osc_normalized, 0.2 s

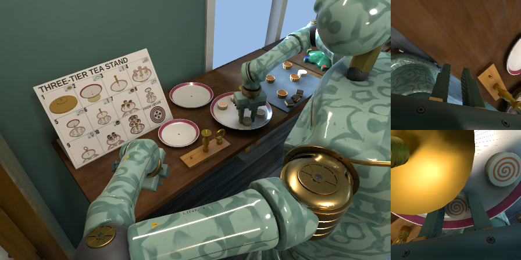R 376 -246 58, 0 0 -100, -70 -72 1, 36. L 465 176 85, 14 -39 -91, 32 -85 42, 18. Base. Camera 87 555 752, 41 -62 -67, -84 -55 0

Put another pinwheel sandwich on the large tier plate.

[0.006, -0.001, -0.009, 0.005, 0.004, -0.066, 0.35, 0.123, 0.185, 0.000, 0.000, 0.000, 0.000, 0.67, 0.000, 0.000, 0.000]
